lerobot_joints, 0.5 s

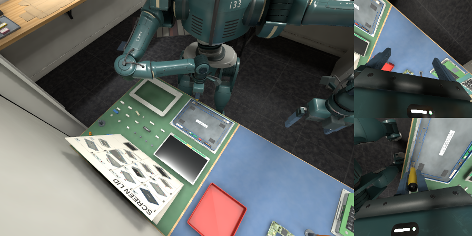R joints 69 18 -101 127 -116 89 16, 240 -22 100, 0 0 -100, 100 8 0, 19. L joints 126 66 -124 102 -76 87 -149, 436 368 292, 0 0 -100, 0 100 0, 110. Torso joints 462. Base. Camera 755 20 802, -45 -15 -88, -23 97 -4
{"right_j1.pos": 69.3, "right_j2.pos": 18.2, "right_j3.pos": -100.8, "right_j4.pos": 126.9, "right_j5.pos": -116.0, "right_j6.pos": 88.8, "right_j7.pos": 16.2, "right_grip.pos": 18, "left_j1.pos": 126.2, "left_j2.pos": 66.2, "left_j3.pos": -123.7, "left_j4.pos": 101.7, "left_j5.pos": -76.4, "left_j6.pos": 87.4, "left_j7.pos": -148.9, "left_grip.pos": 100, "t1.pos": 461.6, "forward.pos": 0.0, "left.pos": 0.0, "turn_left.pos": 0.0}

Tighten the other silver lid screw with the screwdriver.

{"right_j1.pos": 61.7, "right_j2.pos": 19.4, "right_j3.pos": -94.9, "right_j4.pos": 127.2, "right_j5.pos": -120.1, "right_j6.pos": 94.7, "right_j7.pos": 57.3, "right_grip.pos": 0, "left_j1.pos": 126.2, "left_j2.pos": 66.2, "left_j3.pos": -123.7, "left_j4.pos": 101.7, "left_j5.pos": -76.4, "left_j6.pos": 87.5, "left_j7.pos": -149.0, "left_grip.pos": 100, "t1.pos": 461.5, "forward.pos": 0.0, "left.pos": 0.0, "turn_left.pos": 0.0}
